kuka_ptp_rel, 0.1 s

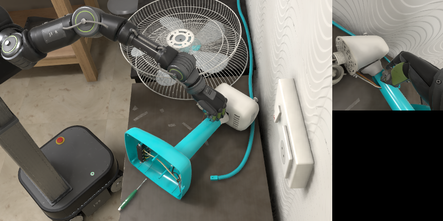R joints 113 31 -59 57 47 -36 -9, 397 -663 108, -11 4 -99, 39 -92 -8, 14, tips 16 30 113, 18 69 113, 6 50 70, -12 46 63, -26 44 58. Torso joints 710. Camera -128 -1172 1102, 34 51 -79, 72 -69 -13

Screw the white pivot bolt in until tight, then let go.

PTP_REL {A1 4.02, A2 3.23, A3 3.43, A4 -0.03, A5 -2.16, A6 1.50, A7 -13.48}
GRIP(13.9)
